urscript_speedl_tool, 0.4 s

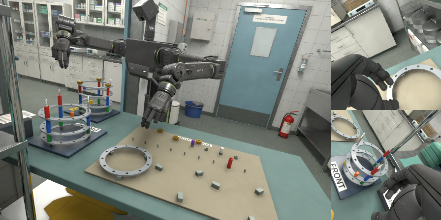R -439 141 859, 0 100 0, 19 0 -98, 30, tips 12 18 105, 20 61 105, 6 60 105, -8 34 55, -18 33 50. L -29 251 573, -26 97 2, 16 2 99, 23, tips 12 -22 104, 20 -57 106, 5 -57 105, -8 -33 55, -18 -33 50. Base. Camera 400, 4 33 94, 99 -13 0

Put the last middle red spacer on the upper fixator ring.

speedl(in_tool([0.000, 0.000, 0.000, 0.00, 0.00, 0.00]), a=5) # right
rq_move(160) # right
set_thumb([0.000, 0.000, 0.000]) # right
set_index([0.000, 0.000, 0.000]) # right
set_middle([0.000, 0.000, 0.000]) # right
set_ring([0.000, 0.000, 0.000]) # right
set_little([0.000, 0.000, 0.000]) # right
speedl(in_tool([-0.236, 0.036, -0.024, 0.03, -0.01, -0.13]), a=5) # left
rq_move(183) # left
set_thumb([0.000, 0.000, 0.000]) # left
set_index([0.000, 0.000, 0.000]) # left
set_middle([0.000, 0.000, 0.000]) # left
set_ring([0.000, 0.000, 0.000]) # left
set_little([0.000, 0.000, 0.000]) # left
set_base([0.000, 0.000, 0.000])
